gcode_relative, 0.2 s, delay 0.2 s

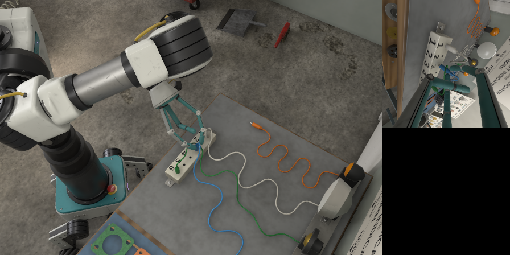R 440 -179 61, 39 -73 -56, 25 -50 83, 45, tips 0 53 154, 13 10 199, -12 11 199. Base. Camera 368 -678 935, 7 54 -84, 98 -20 -5

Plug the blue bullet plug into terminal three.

G91 G1 X0.0 Y0.0 Z0.0 A0.0 B0.0 C0.0 S45.2
M100 (index) 1.0 0.0 1.0
M100 (middle) -1.0 -1.0 0.0
